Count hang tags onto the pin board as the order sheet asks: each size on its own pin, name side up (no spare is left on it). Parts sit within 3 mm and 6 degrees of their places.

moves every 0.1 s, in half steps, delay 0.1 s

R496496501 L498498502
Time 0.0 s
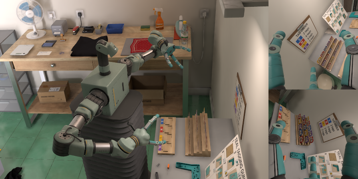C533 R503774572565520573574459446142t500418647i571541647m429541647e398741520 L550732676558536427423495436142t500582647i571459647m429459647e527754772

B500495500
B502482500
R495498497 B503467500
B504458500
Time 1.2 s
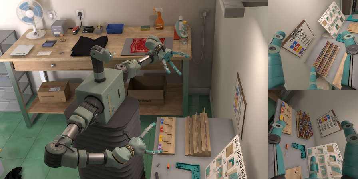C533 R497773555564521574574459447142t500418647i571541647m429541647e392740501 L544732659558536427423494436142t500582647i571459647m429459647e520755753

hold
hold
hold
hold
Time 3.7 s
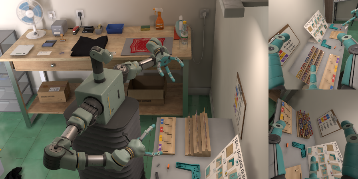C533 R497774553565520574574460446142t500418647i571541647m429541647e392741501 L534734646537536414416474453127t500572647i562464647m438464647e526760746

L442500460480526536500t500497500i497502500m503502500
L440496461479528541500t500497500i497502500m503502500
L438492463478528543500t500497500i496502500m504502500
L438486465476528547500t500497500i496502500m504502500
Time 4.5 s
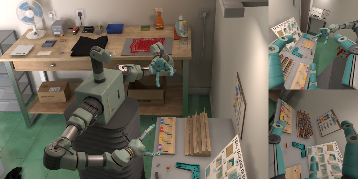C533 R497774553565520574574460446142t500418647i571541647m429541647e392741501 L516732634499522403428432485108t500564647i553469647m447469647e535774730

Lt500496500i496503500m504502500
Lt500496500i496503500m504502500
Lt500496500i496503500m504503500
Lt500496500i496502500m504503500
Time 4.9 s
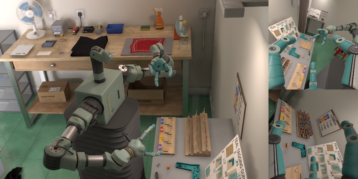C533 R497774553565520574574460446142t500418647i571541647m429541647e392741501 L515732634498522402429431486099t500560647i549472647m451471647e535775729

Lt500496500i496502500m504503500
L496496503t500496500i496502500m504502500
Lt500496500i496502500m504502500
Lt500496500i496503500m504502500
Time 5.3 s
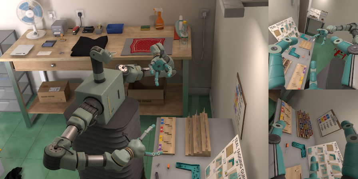C533 R497774553565520574574460446142t500418647i571541647m429541647e392741501 L515732634498522402429431486089t500555647i544474647m456474647e535775729

Lt500497500i496503500m504503500
Lt500496500i496503500m504503500
Lt500496500i496502498m504503499
Lt500495500i495502497m504502497
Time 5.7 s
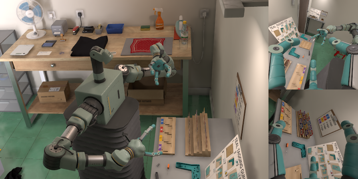C533 R497774553565520574574460446142t500418647i571541647m429541647e392741501 L515732634498522402429431486079t500551647i540478647m460477647e535775729

Lt500495500i495502495m504502496
Lt500495499i496502494m505502494
Lt500495497i496502494m504502494
Lt500495496i496502494m504502494
Lt500495494i496503494m504502494
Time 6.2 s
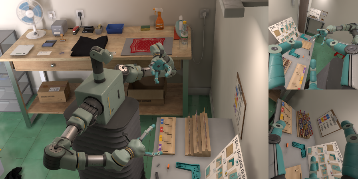C533 R497774553565520574574460446142t500418647i571541647m429541647e392741501 L515732634498522402429431486062t500543645i532481639m468481639e535775729

L496496501500502500500t500495494i496503494m504502494
L492496500498504502500t500495494i496503497m504503496
L485494497497506507500t500496495i496502499m504503498e500502500
L479494496496510511500t500496496i495502500m504503500e498502500
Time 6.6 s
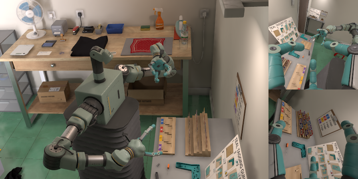C533 R497774553565520574574460446142t500418647i571541647m429541647e392741501 L515732634497522402429431487051t500537638i527484633m472484633e535775729

L472492493494512513500t500497496i495503500m505502500e498502502
L468490492493516518500t500496497i495503500m505502500e498502500
L462486491492518522500t500496499i496503500m505503500e500506500
L458482492491520528500t500496500i495503500m505503500e498502502
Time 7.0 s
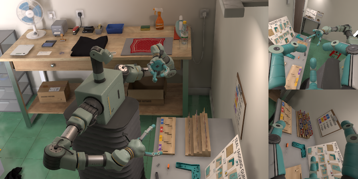C533 R497774553565520574574460446142t500418647i571541647m429541647e392741501 L511731633490519402433426492040t500532633i522487633m477487633e535775729

L453478490490524534500t500497500i495503500m505503500e500506500
L450474493489526539500t500494500i495503500m505503500e498504500
L448468494488528545500t500494500i495503500m505503500e500508500
L451462497487528551500t500494500i495503500m505503500e498506500
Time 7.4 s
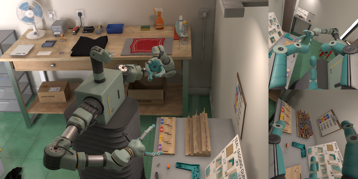C533 R497774553565520574574460446142t500418647i571541647m429541647e392741501 L504728631476512404446416503028t500527633i516491633m483490633e535775729

L453456499486530558500t500495500i495503500m505503500e498510502
L460450502486530564500t500495500i495503500m505503500e496508503
L468444502485530572500t500495500m505503500e496508503
L480438504486528578500t500495499e496508503
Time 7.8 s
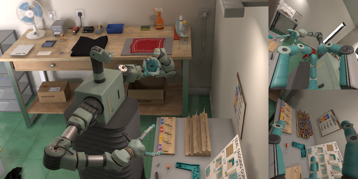C533 R497774553565520574574460446142t500418647i571541647m429541647e392741501 L496721630460496408474405516014t500520633i511494633m489493633e534775730

L497434505488528586500t500495499e496508503
L515432503489526592500t500495500e498510498
L535434502490524598500t500495500e498512498
L555440498491522601500t500500499i499501499m501500499e498510500
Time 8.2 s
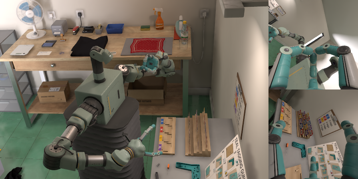C533 R497774553565520574574460446142t500418647i571541647m429541647e392741501 L494711631455471416519405523006t500514632i509495633m492495633e534776730

L576450494493518605500t500498498i496502497m504502497
L598464490494514609500t500498501i500500499m499500500
L617482484497508613500t500497501i501499500
L632504479500504616500i501499501m499499501
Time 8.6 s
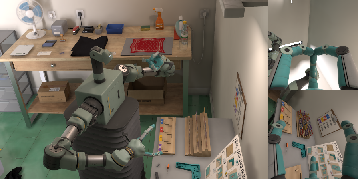C533 R497774553565520574574460446142t500418647i571541647m429541647e392741501 L505702630469446422569430521002t500511632i507496632m493496632e533777731

L644528477501498616500
L650554476504494617500
L652582477505488615500e495506505
L651610482509482612500e494504503
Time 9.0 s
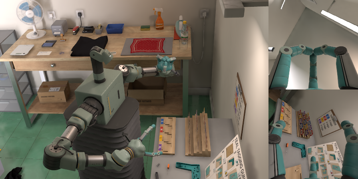C533 R497774553565520574574460446142t500418647i571541647m429541647e392741501 L528704626505437422597483520003t500509633i509495633m492495633e533778731

L644634487513476610500e495504507
L631656496516472605500e495504505
L615672505519468600500e496504503
L599684516522466596500e495506507
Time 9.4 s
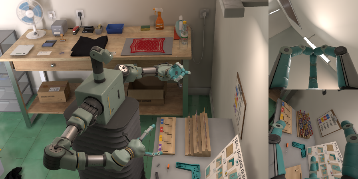C533 R497774553565520574574460446142t500418647i571541647m429541647e392741501 L552723623545457422587538530003t500509633i509495633m492495633e532779732

L581690528525462589500e497506507
L562690539528460582500e499502504
L544688551530460574500e496502503
L528678560533460567500e498502502
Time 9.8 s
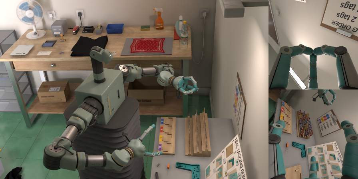C533 R497774553565520574574460446142t500418647i571541647m429541647e392741501 L567754627572495430553569549003t500509633i508495633m492495633e531780734

L513668569536462560500e496502503
L502654573537464554500e498502502
L492640575537466546500e498504502
L486624576536468540500e498506502
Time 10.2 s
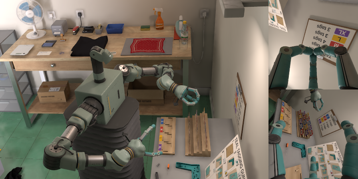C533 R497774553565520574574460446142t500418647i571541647m429541647e392741501 L571782636579532448517570569003t500509633i509495633m492495633e530780735

L482608575535472534500e498504500
L479594571534474530500e500502500
L478580567531478527500
L479566561528482521500
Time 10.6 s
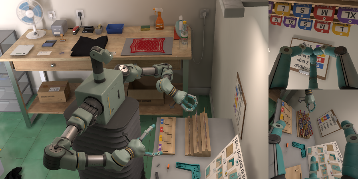C533 R497774553565520574574460446142t500418647i571541647m429541647e392741501 L568801648577555469492557582003t500509633i508495633m492495633e529781735

L480554555526484518500
L480544546523488514500
L483534540520490510500
L488524533516492509500
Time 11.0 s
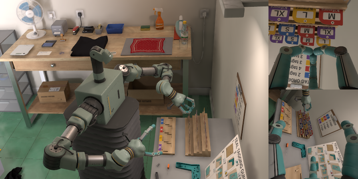C533 R497774553565520574574460446142t500418647i571541647m429541647e392741501 L565811657573566484479544588003t500509633i508495633m492495633e529781736

L490518524511494506500
L493510516507496505500
hold
hold
